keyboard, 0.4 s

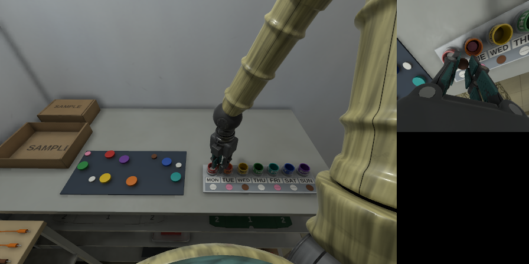R 84 557 428, -1 100 0, 74 1 -68, 21. Base. Head -24 42. Camera 638, 0 67 74, 100 0 0

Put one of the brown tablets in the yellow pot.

> d75 f3 w11 x3
